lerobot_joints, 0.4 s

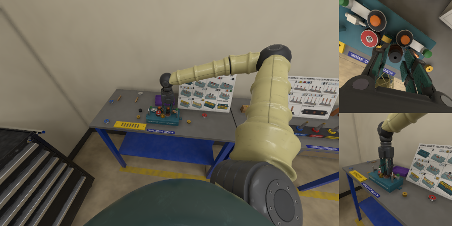R joints 121 65 45 115 -85 -70 -108, 638 -397 106, -1 0 -100, -47 -88 0, 36. Torso joints 701. Base. Head -35 45. Camera 117 -48 702, 58 -40 -71, -57 -82 0
{"j1.pos": 121.1, "j2.pos": 65.2, "j3.pos": 44.6, "j4.pos": 115.1, "j5.pos": -84.9, "j6.pos": -70.2, "j7.pos": -108.3, "grip.pos": 32, "t1.pos": 701.3, "forward.pos": 0.0, "left.pos": 0.0, "turn_left.pos": 0.0, "pan.pos": -35.0, "tilt.pos": 45.0}

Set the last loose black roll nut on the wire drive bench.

{"j1.pos": 122.3, "j2.pos": 64.6, "j3.pos": 43.0, "j4.pos": 114.9, "j5.pos": -84.2, "j6.pos": -69.4, "j7.pos": -62.2, "grip.pos": 32, "t1.pos": 701.4, "forward.pos": 0.0, "left.pos": 0.0, "turn_left.pos": 0.0, "pan.pos": -35.0, "tilt.pos": 45.0}
